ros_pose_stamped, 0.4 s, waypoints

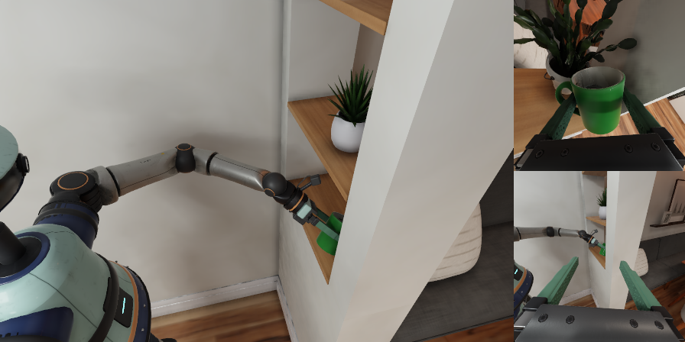R 436 -342 342, 40 90 -16, 90 -42 -11, 80. L 692 100 123, 69 -49 -53, -26 -85 45, 78. Camera 384 -363 800, 14 75 -65, 98 -21 -4
right_pose: {position: {x: 0.4364, y: -0.3420, z: 0.3423}, orientation: {x: -0.660, y: -0.381, z: -0.522, w: 0.383}}
right_gripper: {position: 0.0800}
left_pose: {position: {x: 0.6918, y: 0.0998, z: 0.1229}, orientation: {x: 0.875, y: -0.024, z: 0.401, w: 0.268}}
left_gripper: {position: 0.0780}

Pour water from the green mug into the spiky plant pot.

right_pose: {position: {x: 0.4355, y: -0.3421, z: 0.3426}, orientation: {x: -0.660, y: -0.380, z: -0.522, w: 0.383}}
left_pose: {position: {x: 0.6330, y: 0.1180, z: 0.1838}, orientation: {x: 0.868, y: -0.024, z: 0.450, w: 0.209}}
left_gripper: {position: 0.0550}
